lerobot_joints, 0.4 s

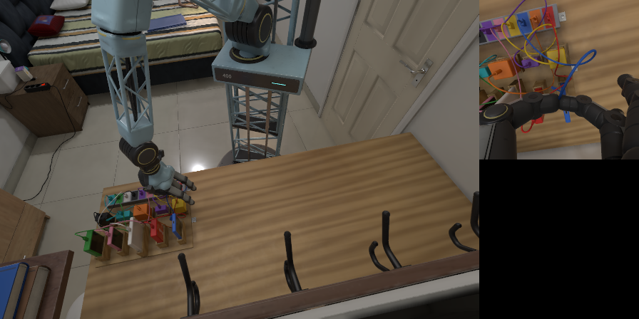R joints 14 47 -4 115 10 18 -130, 610 -169 234, 0 0 -100, -25 97 0, 0, tips 0 -10 157, 30 95 176, 0 6 159, -30 97 176. Torso joints 728. Camera 904 253 1016, -54 -21 -81, -31 95 -4
{"j1.pos": 13.9, "j2.pos": 47.0, "j3.pos": -3.9, "j4.pos": 115.5, "j5.pos": 9.7, "j6.pos": 17.6, "j7.pos": -130.5, "grip.pos": 0, "thumb_x.pos": 0.0, "thumb_y.pos": -10.4, "thumb_z.pos": 157.2, "index_x.pos": 30.3, "index_y.pos": 94.7, "index_z.pos": 176.2, "middle_x.pos": 0.0, "middle_y.pos": 6.3, "middle_z.pos": 159.4, "ring_x.pos": -30.3, "ring_y.pos": 97.5, "ring_z.pos": 175.6, "t1.pos": 727.6}

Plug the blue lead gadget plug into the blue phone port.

{"j1.pos": 13.8, "j2.pos": 46.0, "j3.pos": -4.1, "j4.pos": 115.7, "j5.pos": 9.1, "j6.pos": 18.7, "j7.pos": -130.0, "grip.pos": 0, "thumb_x.pos": 0.0, "thumb_y.pos": 8.7, "thumb_z.pos": 143.4, "index_x.pos": 30.3, "index_y.pos": 95.1, "index_z.pos": 176.4, "middle_x.pos": 0.0, "middle_y.pos": -23.9, "middle_z.pos": 135.6, "ring_x.pos": -30.3, "ring_y.pos": 97.1, "ring_z.pos": 175.8, "t1.pos": 727.1}
